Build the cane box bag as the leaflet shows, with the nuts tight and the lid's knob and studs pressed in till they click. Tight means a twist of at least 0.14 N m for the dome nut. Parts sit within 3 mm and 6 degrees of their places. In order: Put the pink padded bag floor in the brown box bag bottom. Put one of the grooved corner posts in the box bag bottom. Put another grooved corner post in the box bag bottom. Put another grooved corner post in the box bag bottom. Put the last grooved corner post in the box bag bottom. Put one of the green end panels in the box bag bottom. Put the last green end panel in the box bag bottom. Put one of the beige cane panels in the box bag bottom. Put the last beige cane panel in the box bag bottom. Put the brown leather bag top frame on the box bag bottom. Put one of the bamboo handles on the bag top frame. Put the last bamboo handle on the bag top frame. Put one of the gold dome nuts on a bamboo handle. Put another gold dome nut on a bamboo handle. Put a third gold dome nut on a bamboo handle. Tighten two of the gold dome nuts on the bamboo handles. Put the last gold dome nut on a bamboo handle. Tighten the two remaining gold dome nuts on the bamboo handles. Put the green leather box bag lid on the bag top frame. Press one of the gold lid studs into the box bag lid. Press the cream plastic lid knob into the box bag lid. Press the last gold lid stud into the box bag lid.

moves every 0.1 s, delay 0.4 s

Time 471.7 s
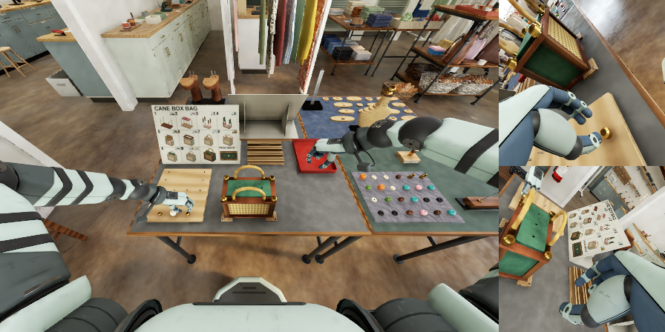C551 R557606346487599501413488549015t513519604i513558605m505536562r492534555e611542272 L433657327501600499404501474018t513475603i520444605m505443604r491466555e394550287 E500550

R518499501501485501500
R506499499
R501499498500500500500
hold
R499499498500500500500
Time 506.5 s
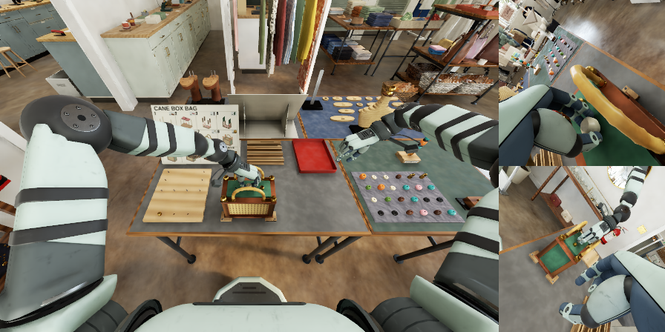C551 R580606350482598498402482488017t513518604i513561606m505536562r492534556e601545287 L498630338500600500400500499018t513476604i521446605m505446605r491463547e433537303 E500550

Lt500504500i500497500m500497500r500501501
Lr500501504
L498497499t499500500i499501500m501500500r500503508
L490485499t500497500r500502507
L479474499t500490499i499503500m500503500r500501503
L462479499t500501500i500499500m500499500r500500502
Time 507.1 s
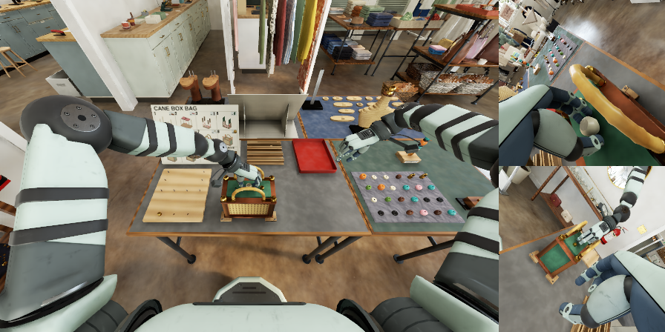C551 R580606350482598498402482488017t513518604i513561606m505536562r492534556e601545286 L498631338500600500400500499027t513480604i521441605m505441604r491464548e433537302 E500550

L446490499t500494499i500503500m500503500r500499500
L439496500t500504501i500499501m500500501r500500501
L439499499500499500500e466501484
L441505496500495500500i500499500e467504484
L443513492499491501500e469506484
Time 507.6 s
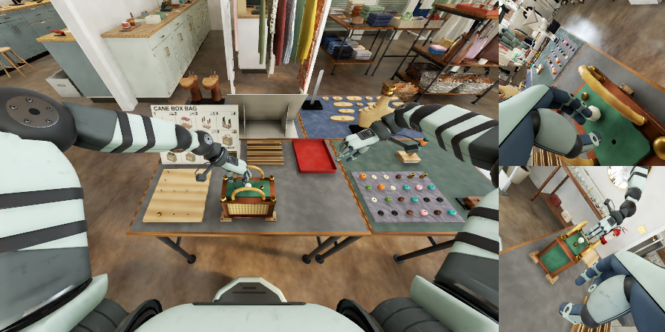C551 R580606350482598498402482488017t513518604i513561606m505536562r492534556e600545286 L486623338500600500400500499022t513476604i520442605m505442605r491466555e426532298 E500550

L446521490500489501500
L448527490500489500500
L448530490500488500500
L448530490500488501500
L449530489500488501500
